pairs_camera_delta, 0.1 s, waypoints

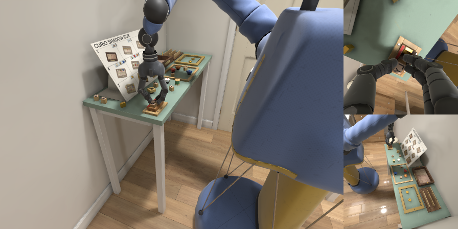R -81 -73 832, 3 84 54, 100 -6 4, 14, tips 0 -19 177, 15 15 176, -15 20 178. Base. Camera 1258, 1 -83 -56

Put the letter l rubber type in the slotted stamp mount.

position x=+0 y=+2 z=+0 rotation rx=+0.1 ry=+0.0 rz=+0.3 grip=-14 thumb thumb_x=+0 thumb_y=+6 thumb_z=-2 index index_x=+0 index_y=+0 index_z=+0 middle middle_x=+0 middle_y=-9 middle_z=-3 | base forward=+0 left=+0 turn_left=+0.0
